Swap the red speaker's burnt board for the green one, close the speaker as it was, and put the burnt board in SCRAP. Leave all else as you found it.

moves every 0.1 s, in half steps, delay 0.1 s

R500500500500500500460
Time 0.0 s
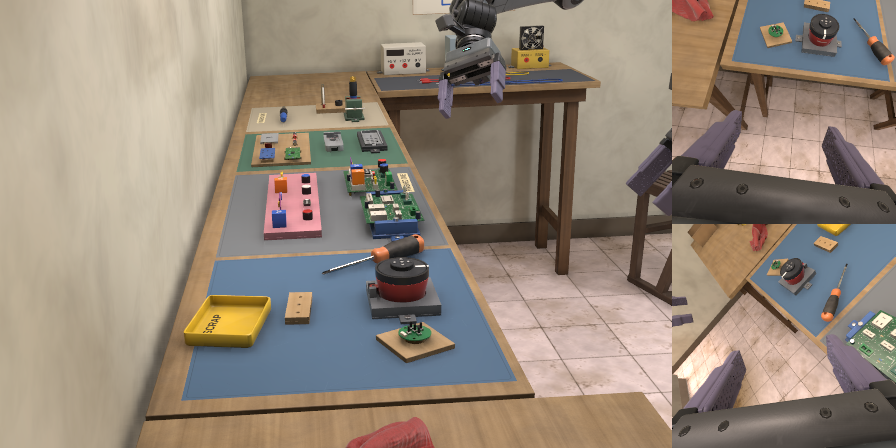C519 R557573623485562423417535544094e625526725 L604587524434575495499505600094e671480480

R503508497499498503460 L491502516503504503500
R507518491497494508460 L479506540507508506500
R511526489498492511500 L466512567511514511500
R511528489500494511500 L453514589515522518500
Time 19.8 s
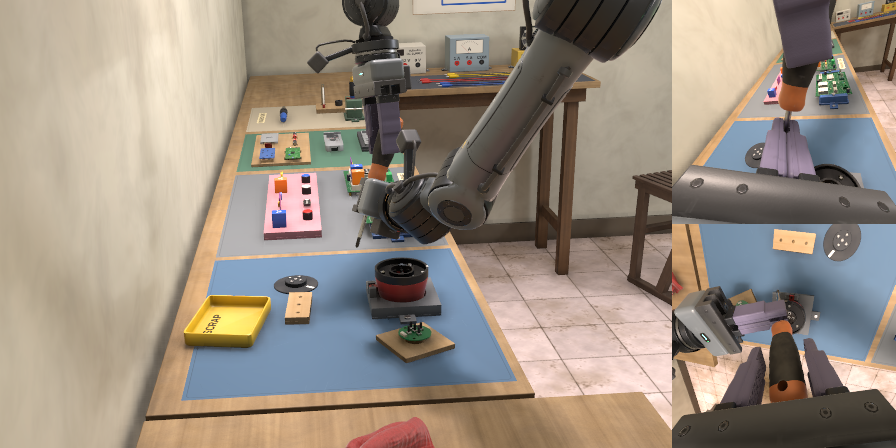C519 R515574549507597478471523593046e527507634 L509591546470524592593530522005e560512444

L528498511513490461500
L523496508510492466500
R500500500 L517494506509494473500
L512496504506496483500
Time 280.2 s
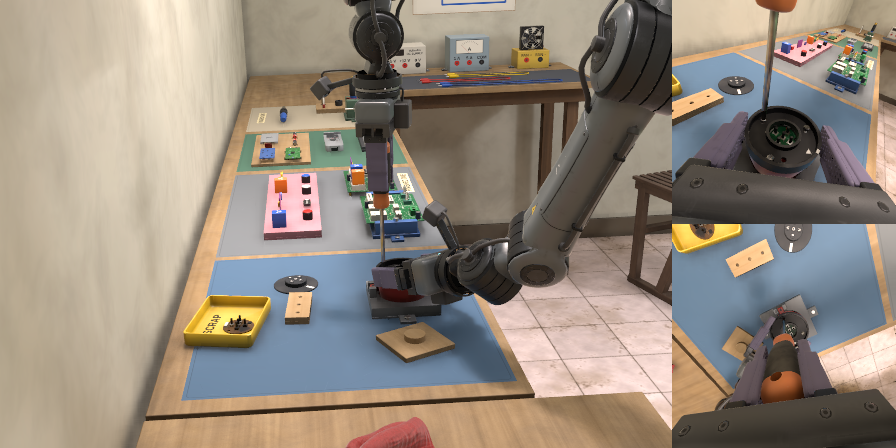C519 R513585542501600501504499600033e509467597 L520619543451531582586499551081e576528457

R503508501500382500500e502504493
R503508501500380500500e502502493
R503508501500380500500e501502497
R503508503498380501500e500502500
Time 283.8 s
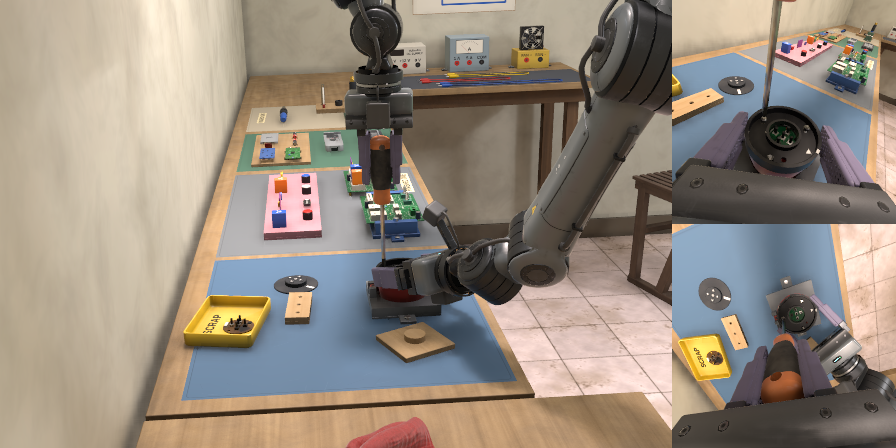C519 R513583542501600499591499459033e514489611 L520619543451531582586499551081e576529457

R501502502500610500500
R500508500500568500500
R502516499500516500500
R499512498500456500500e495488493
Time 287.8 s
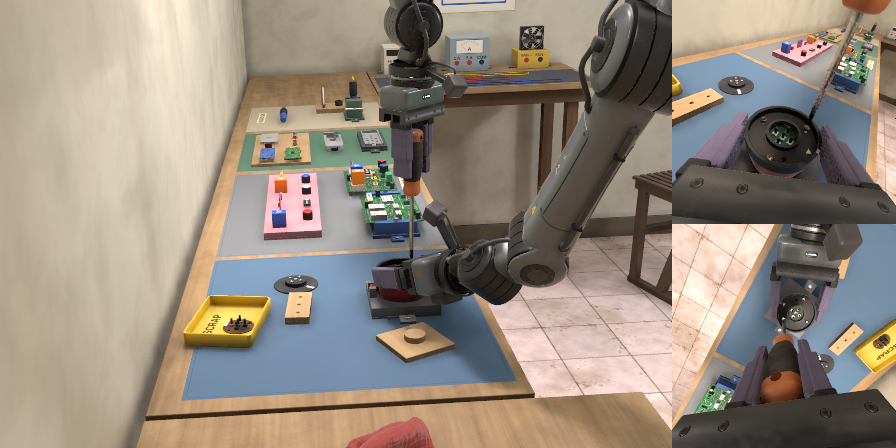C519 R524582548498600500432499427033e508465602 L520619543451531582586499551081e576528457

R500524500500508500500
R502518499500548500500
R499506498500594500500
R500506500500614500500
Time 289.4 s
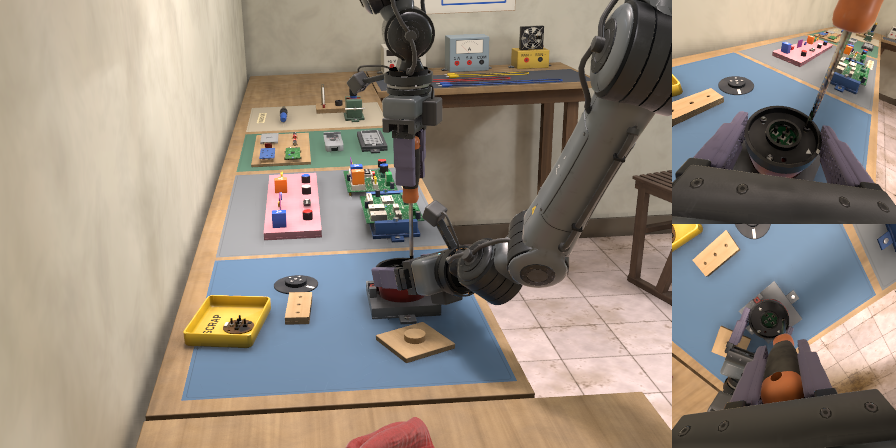C519 R524585548502600501560498580033e513488614 L520619543451531582586499551081e576529457

R503506501500614500500
R502506499499586498500e506512509
R502506499499556498500e499498503
R502506499498544501500e496492501
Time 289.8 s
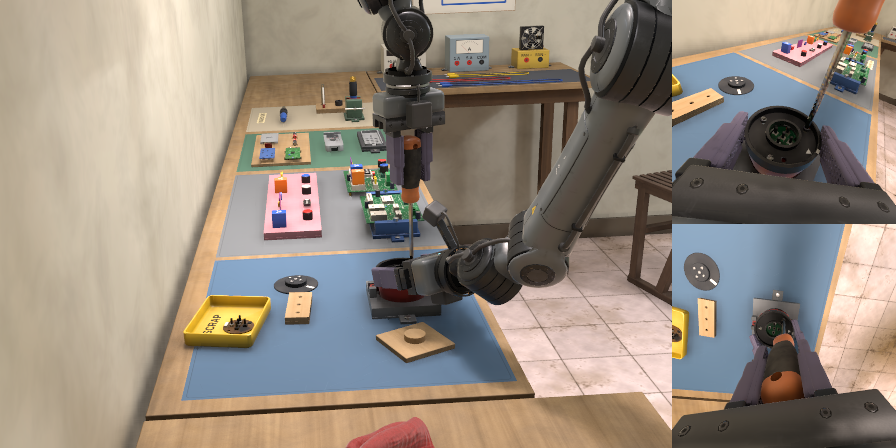C519 R524585548502600500596498527033e514489615 L520619543451531582586499551081e576528457

R504506499498540501500
R502506499500540500500
R502506499499540498500
R502506499497540499500
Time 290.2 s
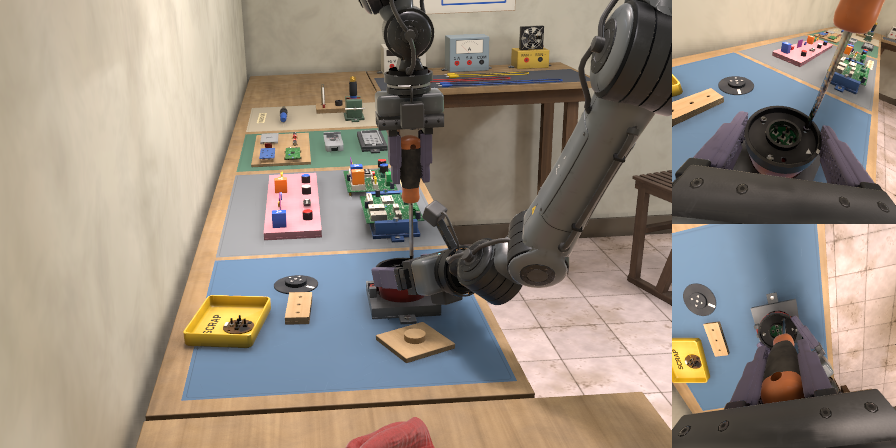C519 R524585548501600500600499497033e514490616 L520619543451531582586499551081e576529457

R502506499498540501500e503506507
R502506499498538501500e496492501
R502506499497538499500
R502506499497540499500e501504504
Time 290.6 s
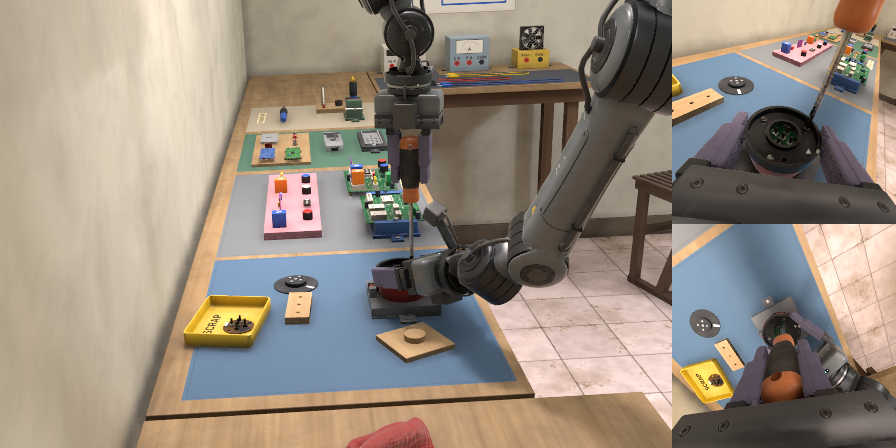C519 R524585548501600499593499464033e514490616 L520619543451531582586499551081e576529457

R502506499500546500500
R502506499500572500500e506510504
R502506499498594501500e504506505
R502506499498566501500
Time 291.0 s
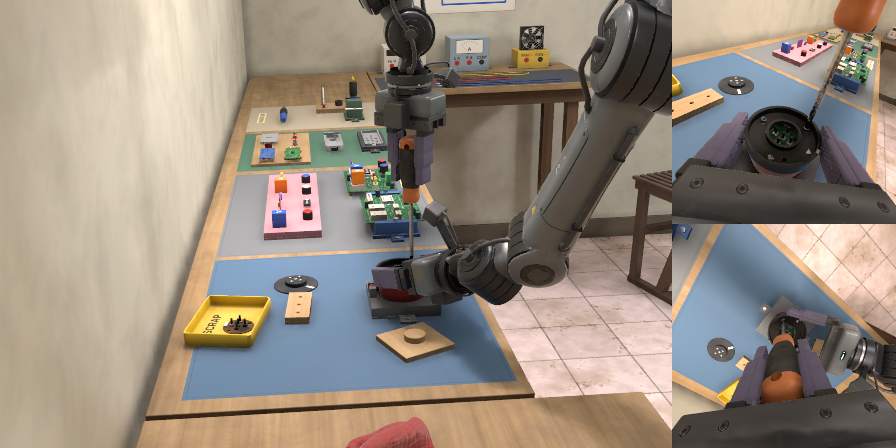C519 R524585548500600499567499425033e515491617 L520619543451531582586499551081e576528458

R502506499498526501500
hold
R500506500497500499500
hold
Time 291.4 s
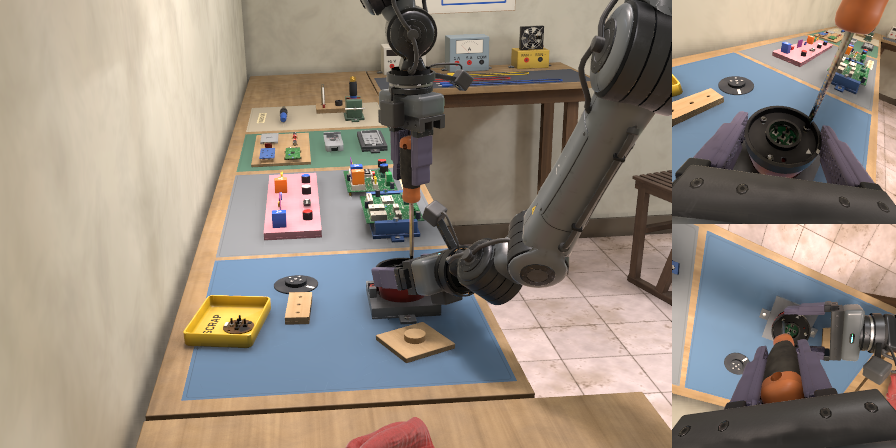C519 R524585548500600499558499418033e515491617 L520619543451531582586499551081e576528457

hold
hold
R501506497498492501500
R501506497498450501500
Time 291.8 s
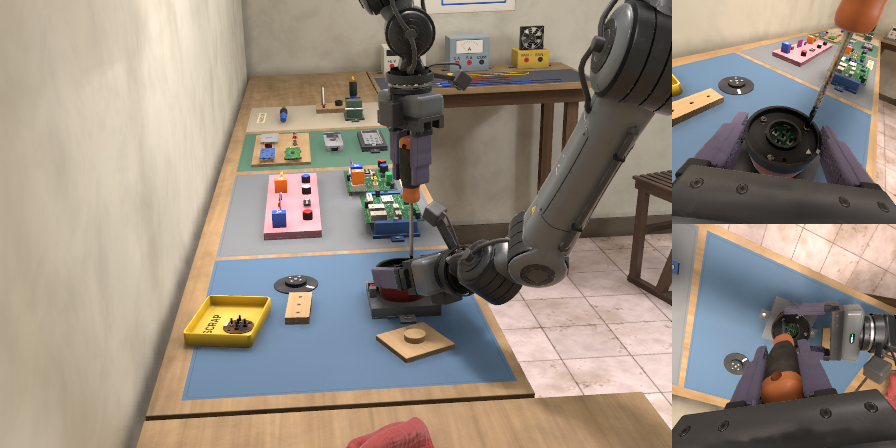C519 R524585548500600499560499420033e515491617 L520619543451531582586499551081e576528457

R501506497497406499500e487474490
R502506499497386499500
R502506499498380501500
R503506497498380501500e488466479
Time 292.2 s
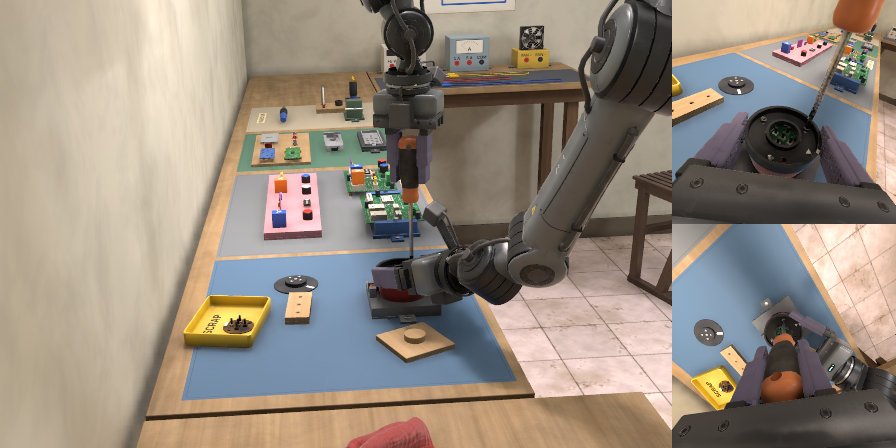C519 R524585548501600499599499485033e512485614 L520619543451531582586499551081e576529457

R501506497499380498500
R502506499499380498500
R504506499497380499500e491462471
R504506499498380501500
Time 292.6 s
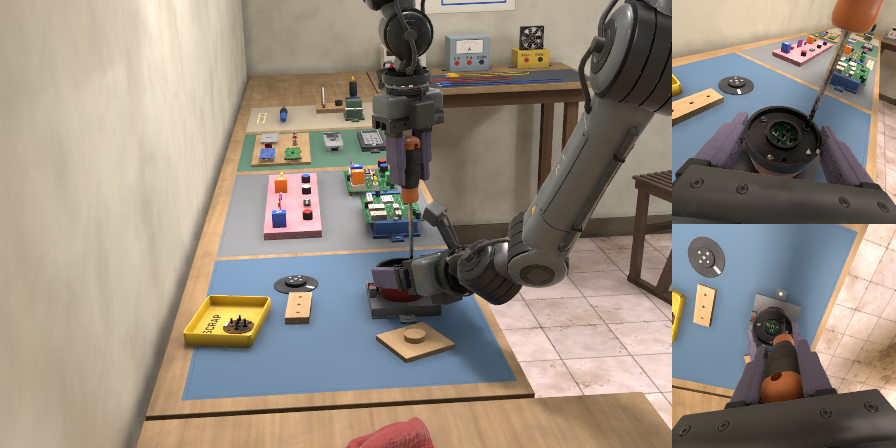C519 R524585548502600501566498576033e510476608 L520619543451531582586499551081e576529457

R504506499498380501500
R504506500497380499500
R503506501499378498500e498478479
R504506499500380500500e501498491
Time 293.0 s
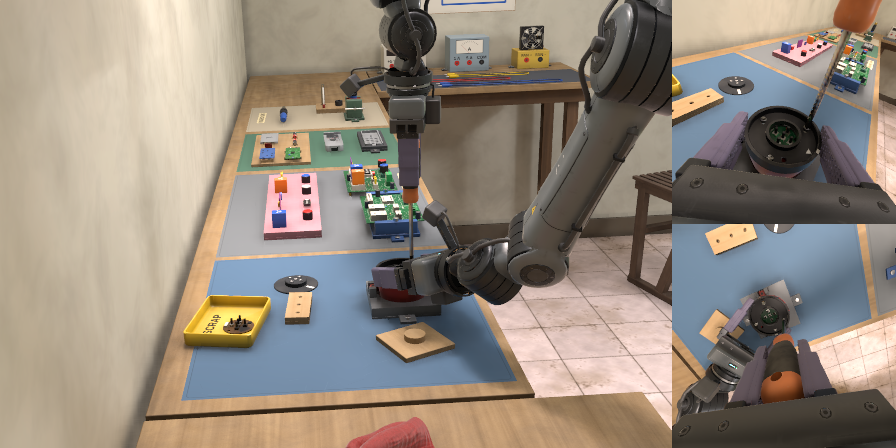C519 R524585548501600502482499598033e509469603 L520619543451531582586499551081e576529457

R504506500500380500500
R503506501499380498500e500498496
R503506501499380498500
R503506501499380498500e500498496
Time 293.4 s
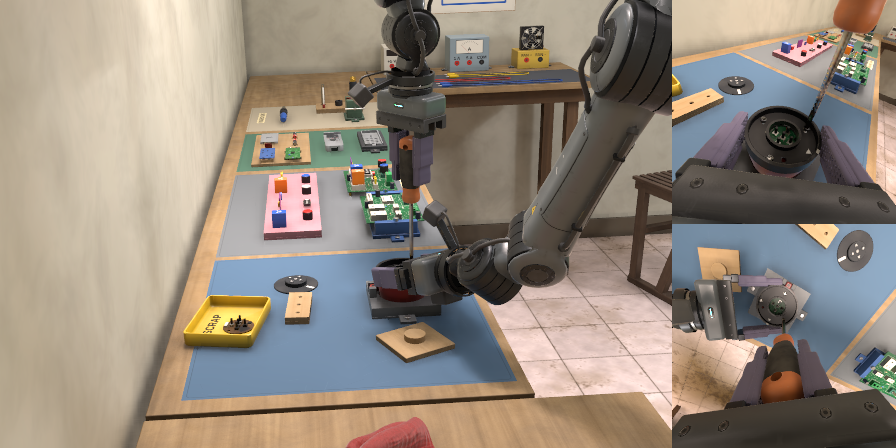C519 R524585548500600502418499557033e509467600 L520619543451531582586499551081e576528457

R503506501500380500500
R503506501500380500500e500488489
R501506502499380498500e500486489
R501506502499380498500e500484489
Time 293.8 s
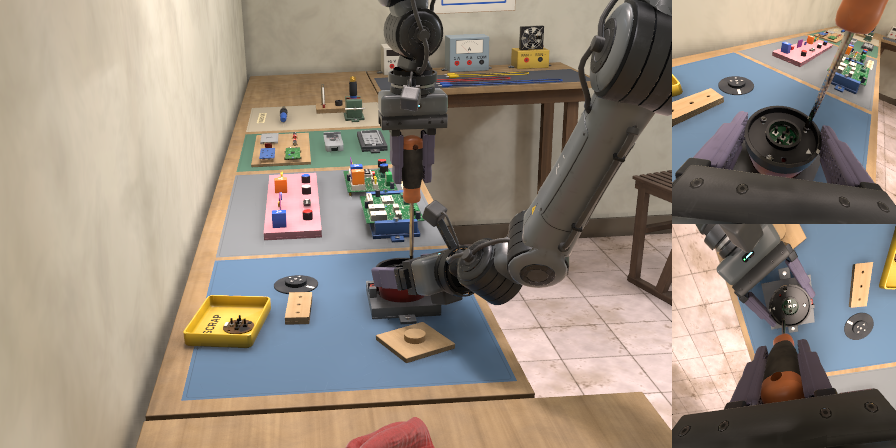C519 R524585548499600501408499461033e509464598 L520619543451531582586499551081e576528457

R501506502498388501500e500494496
R503504501500430500500
R502502499500474500500
R502498499500494500500e498502507
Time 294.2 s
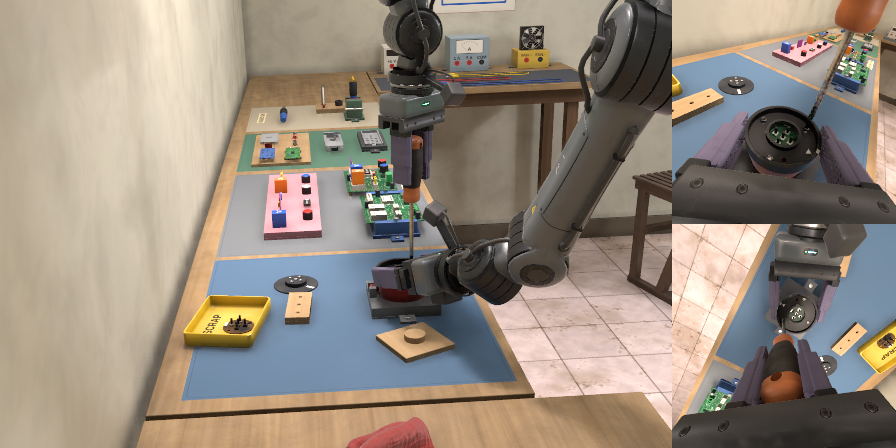C519 R524585548499600500432499427033e509462597 L520619543451531582586499551081e576528458

R500496500
R500494500
R500492500500502500500e499504509
R500494500500516500500e500516515
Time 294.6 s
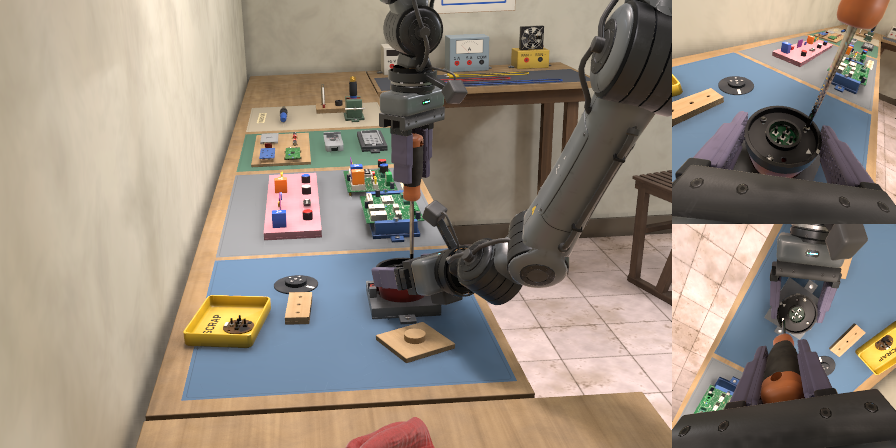C519 R525584548499600500432499427033e508463599 L520619543451531582586499551081e576529457

R500498500500530500500
R500500500500538500500
R500500500500540500500
R500498500500540500500
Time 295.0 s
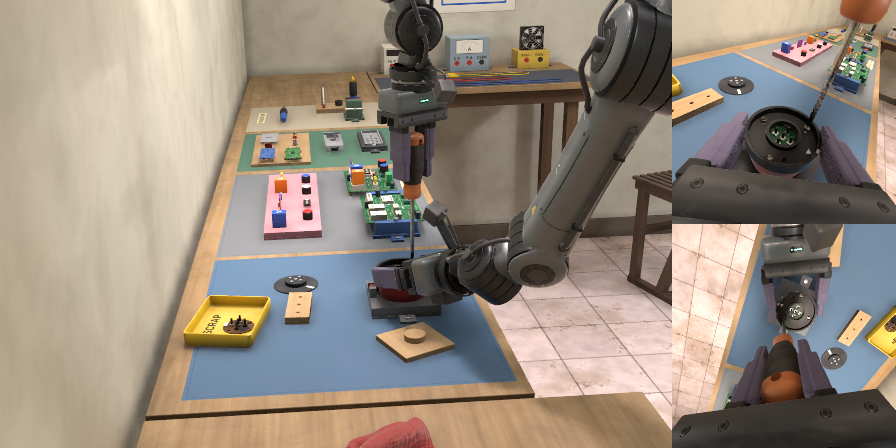C519 R525583548499600500413499451033e508467602 L520619543451531582586499551081e576528457

R500500500500538500500
R499500498500538500500
R498500501500538500500
R500500500500538500500
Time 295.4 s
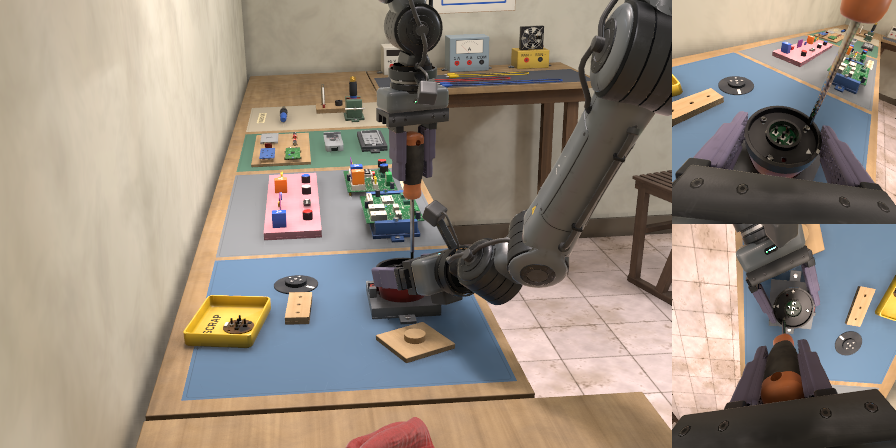C519 R524583548499600500403499474033e509469604 L520619543451531582586499551081e576528457

R500500500500540500500
R499500498500540500500
R500500500500544500500
R500500500500570500500
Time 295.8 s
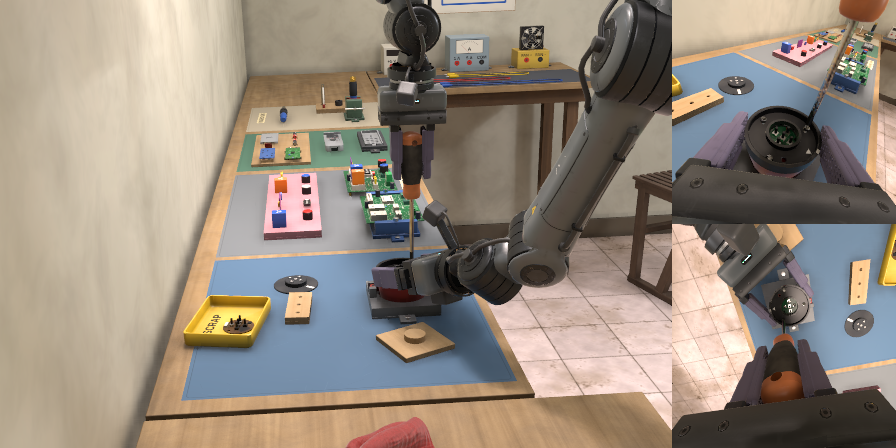C519 R525583548499600501400499506033e509473606 L520619543451531582586499551081e576528457

R500498500500600500500
R500500500502614499500
R500500500502614499500e506522509
R499500498501586502500
